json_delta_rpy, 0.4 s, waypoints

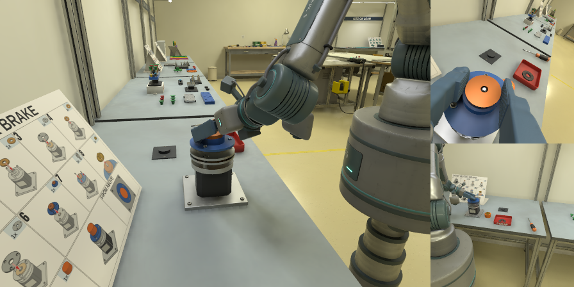R 541 217 162, 54 -68 -50, -76 -65 7, 54. Base. Camera 437 813 376, 18 -91 -38, -98 -19 0

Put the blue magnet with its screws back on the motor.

{"arm": {"position": {"x": -0.3, "y": 0.2, "z": -14.0}, "rotation": {"roll": 0.2, "pitch": -0.1, "yaw": 0.1}, "grip": 0.50}}
